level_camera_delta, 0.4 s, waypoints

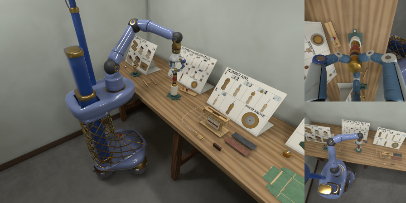R 155 632 1216, 0 100 0, -100 0 -4, 25, tips 0 -21 132, 19 5 132, -16 14 132. Base. Camera 1659, -1 60 80, 100 3 0

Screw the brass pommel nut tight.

R500498500500446500509t500494500i505504500m495502500 B500500500
